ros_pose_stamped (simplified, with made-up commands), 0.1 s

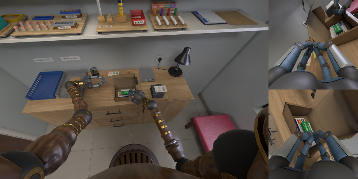R 649 -20 924, 74 52 -44, 58 -82 1, 10, tips 0 -14 181, 13 0 179, 0 15 180, -7 0 177. L 776 234 987, 30 -94 -18, -95 -30 0, 7, tips 0 13 179, 12 0 179, 0 -13 180, -13 0 179. Base. Head -5 55. Camera 103 -5 1755, 57 -5 -82, -9 -100 0
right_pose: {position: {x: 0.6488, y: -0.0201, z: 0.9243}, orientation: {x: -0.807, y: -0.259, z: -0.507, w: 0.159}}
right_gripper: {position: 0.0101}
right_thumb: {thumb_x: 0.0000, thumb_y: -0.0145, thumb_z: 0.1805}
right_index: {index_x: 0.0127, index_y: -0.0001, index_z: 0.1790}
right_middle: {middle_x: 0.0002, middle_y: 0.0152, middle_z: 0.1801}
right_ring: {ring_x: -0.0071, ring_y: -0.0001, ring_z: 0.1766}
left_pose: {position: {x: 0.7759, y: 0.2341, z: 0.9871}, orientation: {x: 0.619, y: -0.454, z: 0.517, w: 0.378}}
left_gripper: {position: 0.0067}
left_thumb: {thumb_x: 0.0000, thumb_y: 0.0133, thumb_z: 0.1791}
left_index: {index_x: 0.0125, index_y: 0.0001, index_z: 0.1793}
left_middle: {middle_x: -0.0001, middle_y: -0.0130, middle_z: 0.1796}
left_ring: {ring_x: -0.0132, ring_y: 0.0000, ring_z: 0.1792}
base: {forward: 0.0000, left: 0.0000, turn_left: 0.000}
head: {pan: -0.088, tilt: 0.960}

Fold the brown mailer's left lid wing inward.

right_pose: {position: {x: 0.6481, y: -0.0188, z: 0.9131}, orientation: {x: -0.805, y: -0.258, z: -0.509, w: 0.163}}
right_gripper: {position: 0.0000}
right_thumb: {thumb_x: 0.0000, thumb_y: -0.0119, thumb_z: 0.1792}
right_index: {index_x: 0.0123, index_y: -0.0003, index_z: 0.1793}
right_middle: {middle_x: -0.0001, middle_y: 0.0118, middle_z: 0.1792}
right_ring: {ring_x: -0.0481, ring_y: -0.0031, ring_z: 0.1896}
left_pose: {position: {x: 0.7912, y: 0.2178, z: 0.9783}, orientation: {x: 0.623, y: -0.453, z: 0.516, w: 0.374}}
left_gripper: {position: 0.0050}
left_thumb: {thumb_x: 0.0000, thumb_y: 0.0125, thumb_z: 0.1787}
left_index: {index_x: 0.0128, index_y: 0.0004, index_z: 0.1788}
left_middle: {middle_x: -0.0001, middle_y: -0.0129, middle_z: 0.1788}
left_ring: {ring_x: -0.0129, ring_y: 0.0003, ring_z: 0.1788}
